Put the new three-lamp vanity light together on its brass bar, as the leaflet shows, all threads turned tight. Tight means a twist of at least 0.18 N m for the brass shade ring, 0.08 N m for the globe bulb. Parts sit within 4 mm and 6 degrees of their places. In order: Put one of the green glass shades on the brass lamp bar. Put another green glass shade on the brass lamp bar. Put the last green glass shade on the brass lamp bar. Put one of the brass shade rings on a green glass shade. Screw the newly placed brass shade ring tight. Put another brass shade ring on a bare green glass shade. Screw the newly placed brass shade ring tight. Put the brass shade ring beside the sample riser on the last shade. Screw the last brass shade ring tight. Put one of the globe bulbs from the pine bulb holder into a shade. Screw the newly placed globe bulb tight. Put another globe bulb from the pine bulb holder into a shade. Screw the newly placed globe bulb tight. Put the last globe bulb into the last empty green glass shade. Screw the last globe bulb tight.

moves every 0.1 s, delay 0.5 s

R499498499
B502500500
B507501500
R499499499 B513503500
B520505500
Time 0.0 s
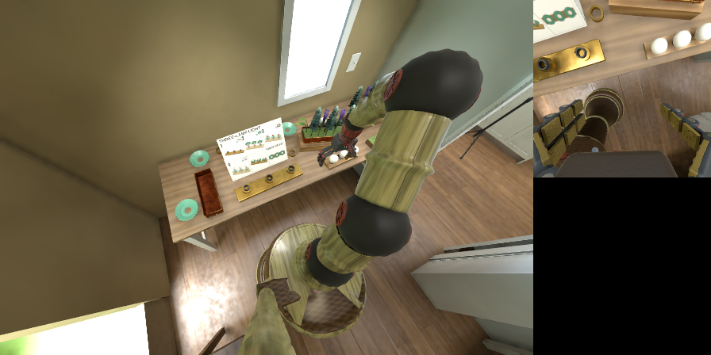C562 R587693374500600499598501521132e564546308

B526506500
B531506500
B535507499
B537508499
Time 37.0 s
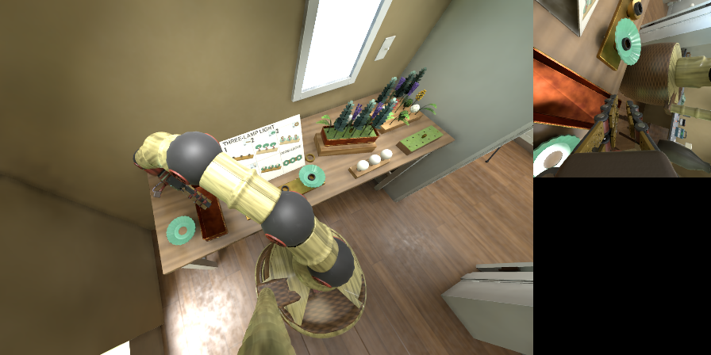C562 R437683314565563457552422464015e468579301

R464520508500519501500
R470529505500520501500
R479536501500520501500
R487537498500518502500
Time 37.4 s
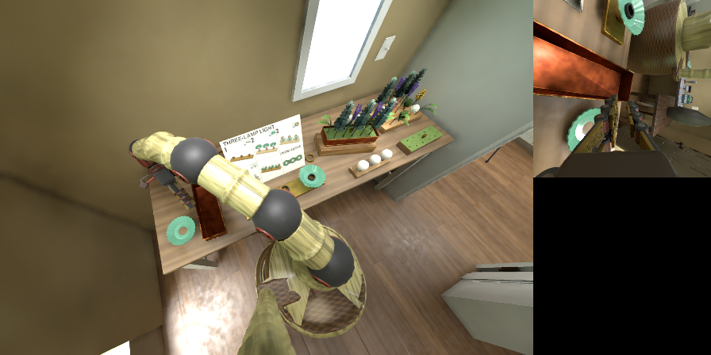C562 R418685316550564441540423451015e463591308

R494534496500515502500
R498528495501510501500
R501519496501505500500
hold
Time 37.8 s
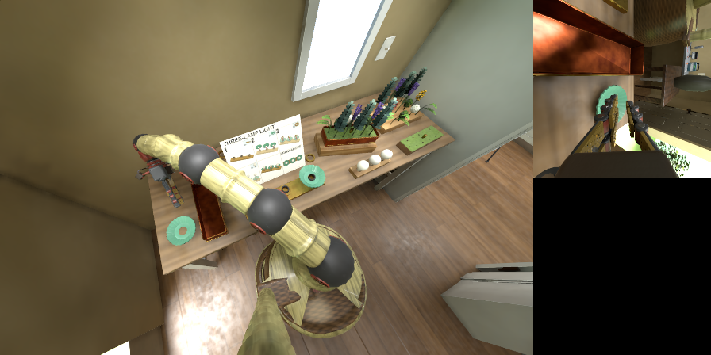C562 R402694320533564430526423442015e460605314

R501501499
hold
hold
R502507492
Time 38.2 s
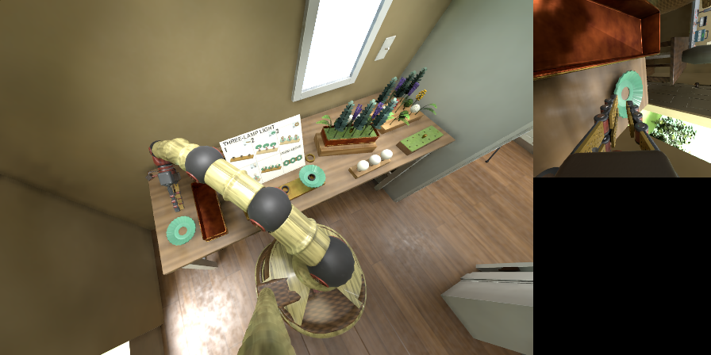C562 R397708319517564425514423438015e460611317

R502515484
R503516481
R502511485
R503505492
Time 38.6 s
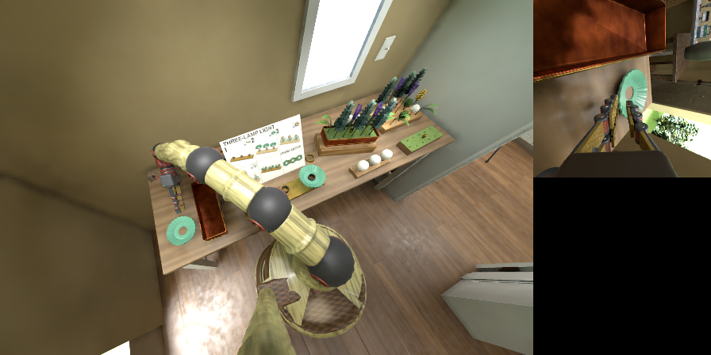C562 R397711318516564425513423437015e461612317

hold
hold
R502498499500500501485
hold
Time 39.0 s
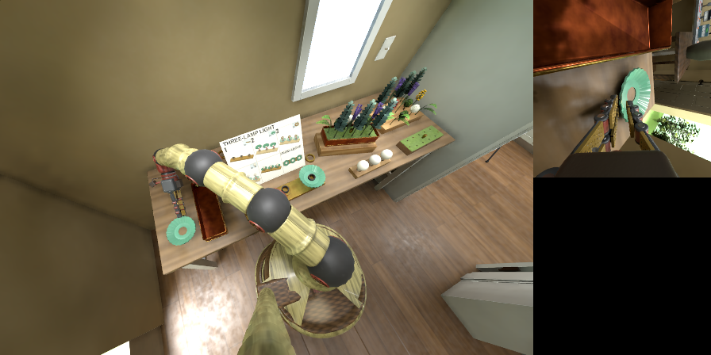C562 R398716313516564425513423437015e459613315

R501498499500500500500
hold
hold
hold
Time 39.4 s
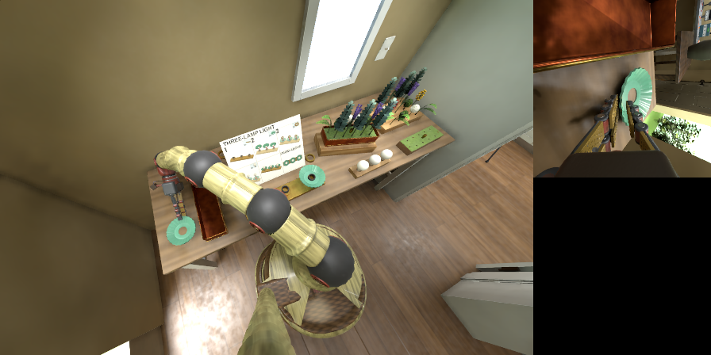C562 R398718312516564425513423437015e459613315

hold
hold
hold
hold
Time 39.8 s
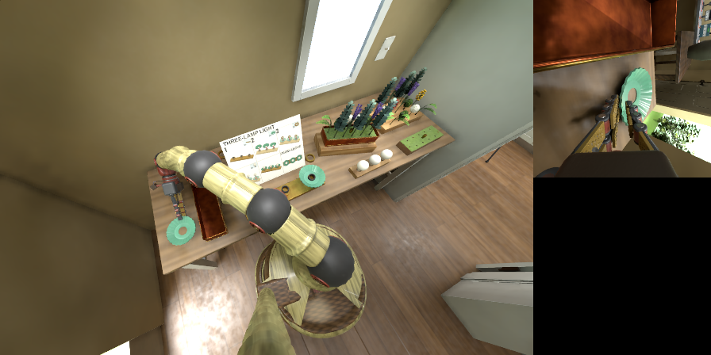C562 R398718312516564425513423437009e459613315

R501482499500504500500
R501465499500508500500
R502450500500513501500
R506447500500517500500
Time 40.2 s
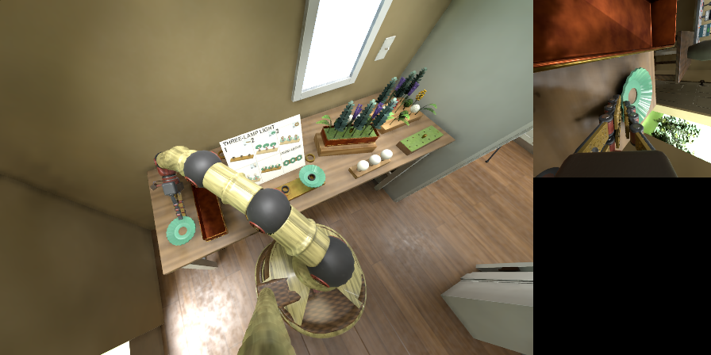C562 R398718312516564425513423437004e459613315

R511447501500519500500
R518450503499519500500
R529458504499519500500
R539467506499519500500
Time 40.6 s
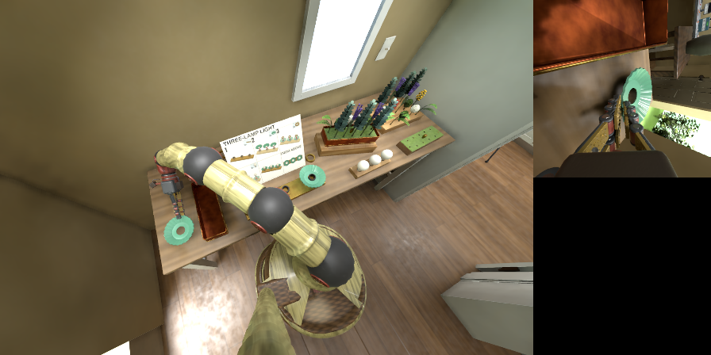C562 R398712311512564424510424436004e462605314

R547478506499519499500
R550487507499519499500
R551494507499519500500
R551497508500519500500
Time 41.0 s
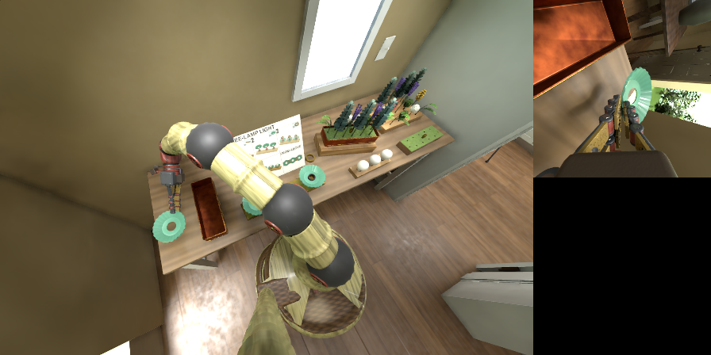C562 R402691312490565425493424436004e475581313

R552498508500519499500
R552498507500519499500
R552498507499518500500
R552498507499518500500
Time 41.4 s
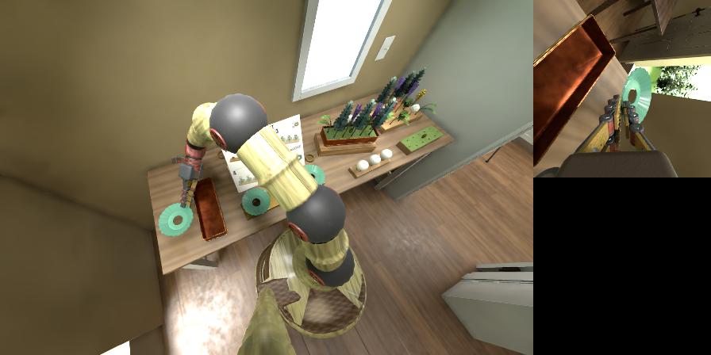C562 R419682315469564430474424441004e493562310

R552499508500519499500
R552499508500519499500
R552498507500519500500
R552498507500519500500
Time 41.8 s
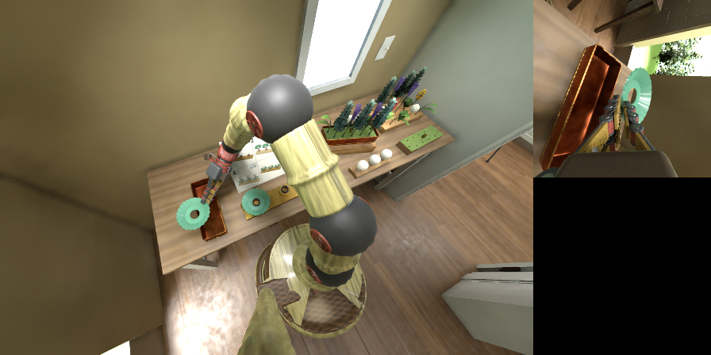C562 R440681318450564443458424451004e511552306

R552499508500519499500
R553499508499519499500
R553499508499519500500
R553500509500519500500
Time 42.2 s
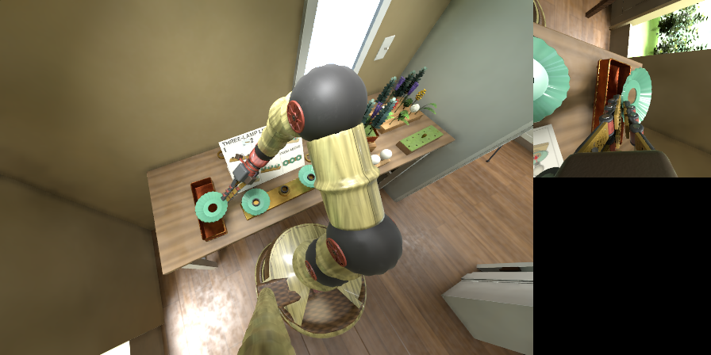C562 R462681321435564459446423465004e527546301

R552501509500519499500
R552501508500519499500
R553501508500519499500
R553501508500520500500
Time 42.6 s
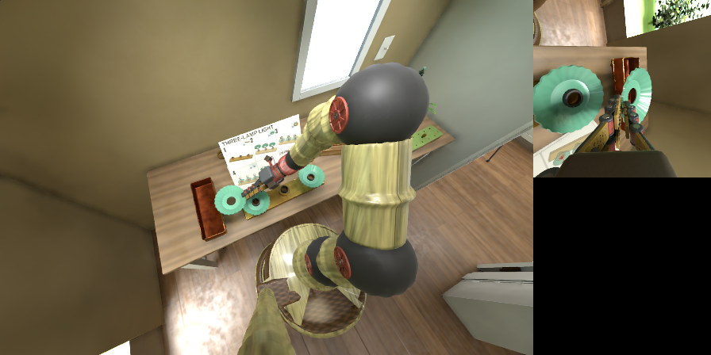C562 R483681325426564479438423483004e541543295

R553502509500520500500
R552504509500519499500
R549506508499517499500
R543508506499516500500
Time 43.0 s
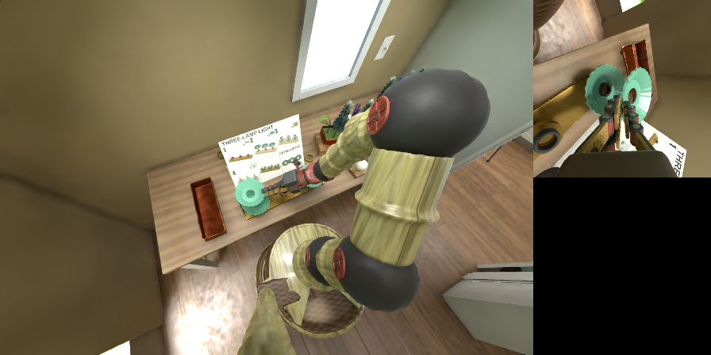C562 R504682328423564501436423501004e551541288

R533510505500511500500
R523511504500506499500
R512507503500502499500
hold
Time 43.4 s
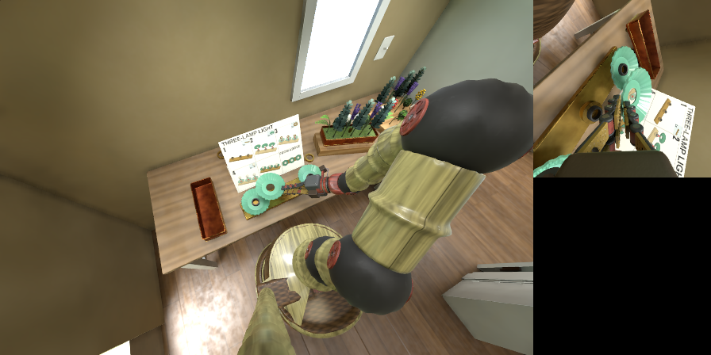C562 R526684332427564524439423519004e561541284

R500498499
hold
hold
hold
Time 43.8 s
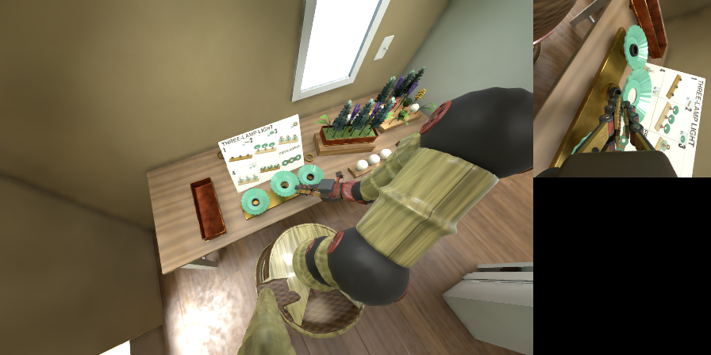C562 R540688334432564535443423530004e568544285

R499499500
hold
R499499499
R500499499501500501500
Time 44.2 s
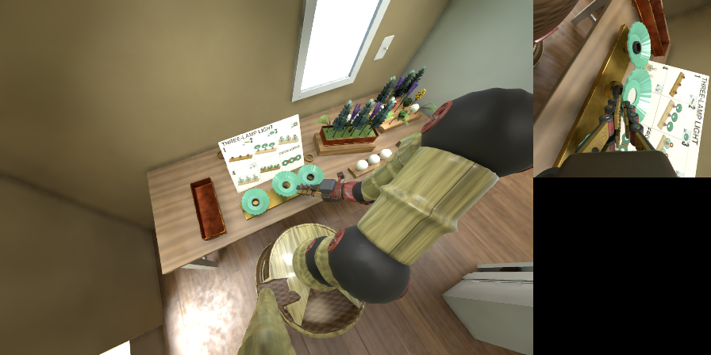C562 R542689334433565536443424530004e569544286

hold
hold
R498506499501500501500
R496514498502500501500
